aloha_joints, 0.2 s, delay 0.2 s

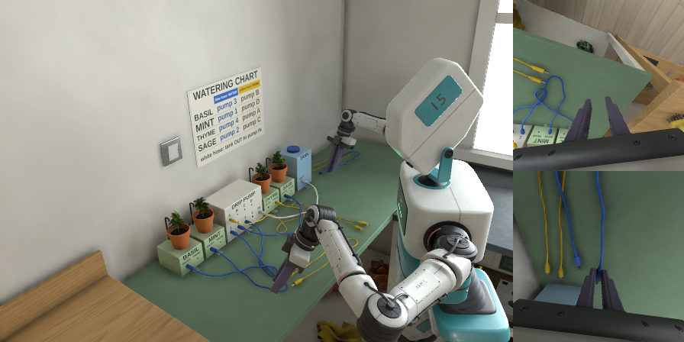R joints 64 90 -59 54 105 -87 -91, 369 -700 51, 28 18 -94, -79 60 -12, 13. L joints 94 56 -77 121 75 -91 62, 496 231 135, 47 0 -88, 1 100 1, 31. Torso joints 268. Base. Camera 329 1155 955, 19 -88 -44, -98 -19 -6
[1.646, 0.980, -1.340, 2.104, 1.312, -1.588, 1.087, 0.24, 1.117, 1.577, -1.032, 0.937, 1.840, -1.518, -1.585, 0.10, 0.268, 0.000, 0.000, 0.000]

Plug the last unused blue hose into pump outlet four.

[1.645, 0.979, -1.340, 2.104, 1.312, -1.588, 1.087, 0.24, 1.054, 1.864, -1.099, 1.524, 1.954, -1.302, -1.077, 0.00, 0.268, 0.000, 0.000, 0.000]
